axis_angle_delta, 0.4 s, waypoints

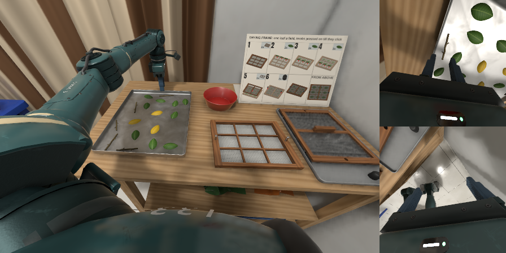R 418 -360 129, 0 0 -100, 0 -100 0, 110. L 577 503 59, 0 0 -100, -81 -59 0, 34. Base. Head 32 44. Camera 99 43 409, 61 38 -70, 53 -85 0

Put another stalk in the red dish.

right position: 0.0 0.0 0.0
left position: -0.2 0.8 -0.7; rotation: 0.29 -0.44 0.85 0.7
base: 0.0 0.0 0.0
head: -0.2 0.0
